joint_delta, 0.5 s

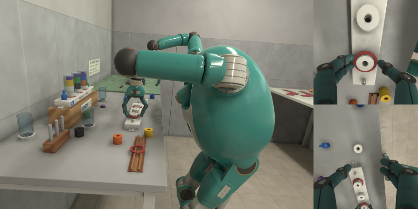R joints 80 127 -63 132 -69 76 37, 300 -419 153, 0 0 -100, -99 16 0, 68, tips 0 -43 146, 12 42 147, -12 41 147. L joints 111 23 -82 98 -89 82 -84, 379 -93 52, 1 0 -100, -100 3 -1, 54, tips 0 37 145, 12 -34 147, -12 -35 147. Torso joints 431. Base. Camera 329 873 386, -6 -96 -28, -100 4 7

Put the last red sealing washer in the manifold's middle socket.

R500500500500500500500501t500500500i500500500m500500500 L501620519626526515507524t500512500i500487500m500488500
